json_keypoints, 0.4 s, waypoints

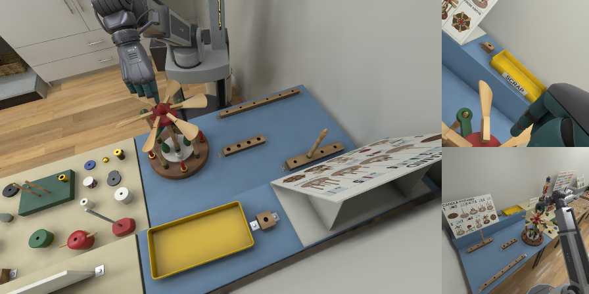R 623 -36 1134, 0 0 -100, 96 29 0, 15, tips 15 23 122, 15 71 123, 6 36 87, -8 31 78, -18 32 70. Base. Camera 1079 142 1549, -53 0 -85, 7 100 -5
{"arm": {"points": [622.9, -35.8, 1253.9, 606.1, -41.3, 1133.9, 639.7, -31.0, 1133.9], "thumb": [15.0, 23.4, 121.9], "index": [15.5, 70.8, 123.0], "middle": [6.2, 36.3, 87.2], "ring": [-8.5, 31.2, 77.8], "little": [-18.2, 32.0, 70.4]}, "base": [0.0, 0.0, 0.000]}

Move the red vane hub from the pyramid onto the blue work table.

{"arm": {"points": [622.0, -36.5, 1193.4, 605.3, -41.9, 1073.5, 638.9, -31.9, 1073.4], "thumb": [14.6, 23.0, 121.8], "index": [15.4, 71.2, 123.0], "middle": [5.7, 36.4, 86.5], "ring": [-8.5, 31.1, 76.9], "little": [-17.8, 32.2, 71.0]}, "base": [0.0, 0.1, 0.000]}
